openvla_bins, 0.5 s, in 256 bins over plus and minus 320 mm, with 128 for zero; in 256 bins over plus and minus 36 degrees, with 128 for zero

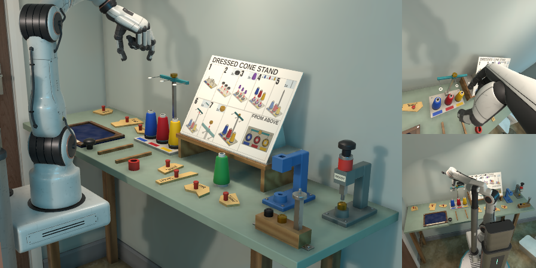R -231 -281 2048, 2 89 46, 100 1 -6, 45, tips 22 20 177, 22 112 178, 9 62 106, -14 57 94, -30 56 85. Base. Camera 1490, 0 -96 -30

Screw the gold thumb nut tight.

104 132 116 157 210 144 85 128 128 128 128 128 128 128 128 128 128 128 128 128 128 128 128 128 128
